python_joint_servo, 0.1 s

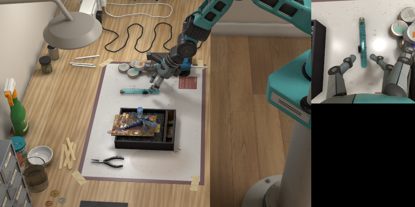R joints -45 54 101 -1 -10 88, 458 448 48, 39 42 -82, 73 -68 0, 31, tips 0 -24 122, 19 84 110, 0 22 123, -19 84 110. Camera -700 1372 1338, 57 -46 -68, -65 -76 -3
arm.servo_j([-0.788, 0.945, 1.761, -0.020, -0.171, 1.535])
arm.gripper.move(0.031)
arm.move_thumb(0.000, -0.024, 0.122)
arm.move_index(0.019, 0.084, 0.110)
arm.move_middle(0.000, 0.022, 0.123)
arm.move_ring(-0.019, 0.084, 0.110)

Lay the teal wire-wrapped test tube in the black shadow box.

arm.servo_j([-0.783, 0.998, 1.746, -0.023, -0.210, 1.531])
arm.move_index(0.019, 0.086, 0.109)
arm.move_ring(-0.019, 0.086, 0.109)
